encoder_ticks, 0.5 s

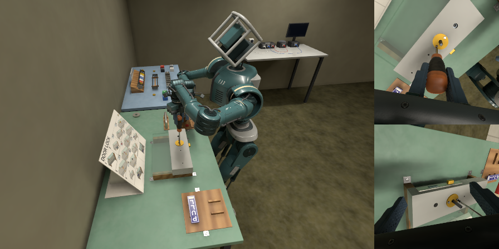R joints 63 40 -73 139 -107 72 -104, 276 -10 172, 0 53 -85, -31 81 51, 110. L joints 105 43 -91 120 104 -93 -163, 366 138 263, 0 0 -100, -87 -49 0, 28. Torso joints 434. Base. Camera 429 1019 887, -10 -80 -59, -99 13 -1
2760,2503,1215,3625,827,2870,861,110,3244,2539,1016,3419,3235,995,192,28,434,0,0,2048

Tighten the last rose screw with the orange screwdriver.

2759,2503,1214,3625,825,2869,861,110,3283,2534,979,3415,3249,1014,772,0,435,0,0,2048
